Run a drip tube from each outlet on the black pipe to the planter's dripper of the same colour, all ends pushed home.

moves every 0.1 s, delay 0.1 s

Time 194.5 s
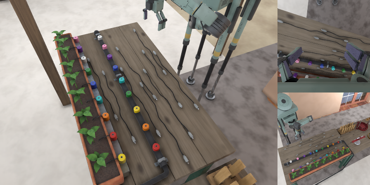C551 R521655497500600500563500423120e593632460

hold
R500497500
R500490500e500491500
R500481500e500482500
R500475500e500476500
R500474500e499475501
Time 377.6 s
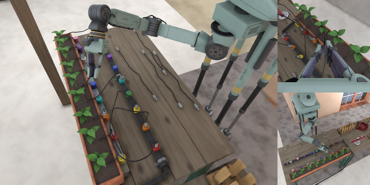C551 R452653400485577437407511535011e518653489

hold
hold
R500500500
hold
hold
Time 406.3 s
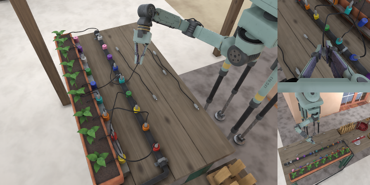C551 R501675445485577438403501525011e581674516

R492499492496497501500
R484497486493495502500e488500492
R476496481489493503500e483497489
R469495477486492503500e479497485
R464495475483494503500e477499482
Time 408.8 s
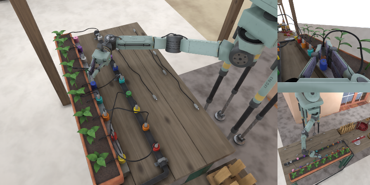C551 R443675422472504404404499528011e551677483

R499513499
R500511499
R500510500
R500510501501500500500
R500513500502500500500
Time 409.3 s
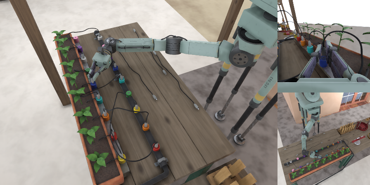C551 R443681421471504404404499529011e551679482

R500518499503500499500
R500522499504500498500
R499526499
R499528499505500497500
R499527499
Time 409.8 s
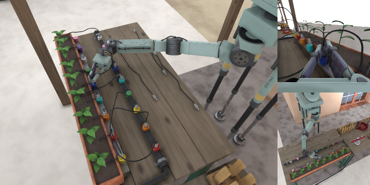C551 R443683421471504404404497529011e551680481

hold
hold
R499516499503500497500
R499506500501499498500
R500501500501499498500
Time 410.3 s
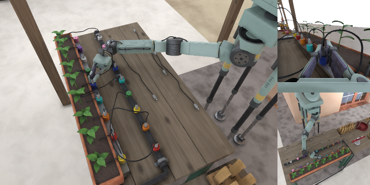C551 R443683421471503404404497529011e551681481

R500498500501500499500
hold
hold
R500498500500500500510
R500498500500500500509
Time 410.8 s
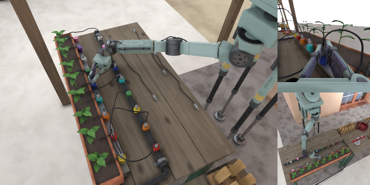C551 R443683421471504404404498529011e551681481

hold
hold
R500501501
R502499506
R504495512502500500500
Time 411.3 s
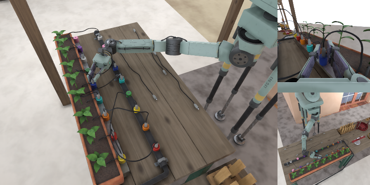C551 R443682421471504404404498529021e551680481

R507481519512500497500
R511467522523500493500
R520457528530501491500
R530463531529501491500
R538472537520501494500e530453538
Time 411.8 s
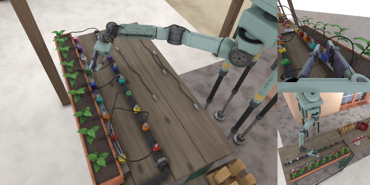C551 R448671431472530409404498529021e555665492

R543483539509500497500
R543491539
R539495534
R530498526
R519499515
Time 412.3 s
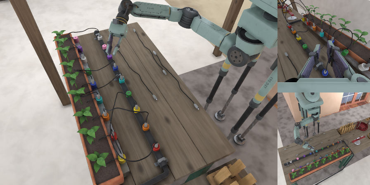C551 R467662448473549417405498530020e573653511

R508500506
R503500502
R500500500
hold
hold
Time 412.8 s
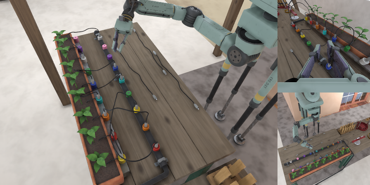C551 R474662454474548417404498529021e577654515

hold
R502501501501500500500
R508507505506498502500
R520518513514494504500
R534531524524490505500
R547541536532486505500e532486517
